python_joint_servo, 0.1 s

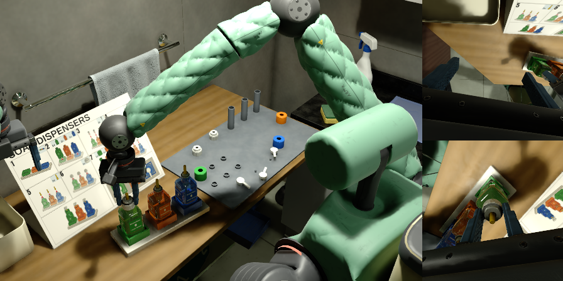R joints 145 -11 -121 98 -25 56 105, 533 319 971, -5 3 -100, 56 83 0, 33. L joints 137 75 -106 105 -71 115 -148, 599 557 1137, 0 0 -100, 0 -100 0, 110. Torso joints 460. Camera -268 643 1776, 64 -48 -59, -60 -80 -1
right.servo_j([2.528, -0.194, -2.118, 1.710, -0.445, 0.974, 1.831])
right.gripper.move(0.033)
left.servo_j([2.395, 1.316, -1.855, 1.829, -1.236, 2.012, -2.583])
left.gripper.move(0.110)
torso.move(0.460)

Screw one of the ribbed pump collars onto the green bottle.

right.servo_j([2.526, -0.194, -2.116, 1.710, -0.447, 0.976, 1.825])
right.gripper.move(0.046)
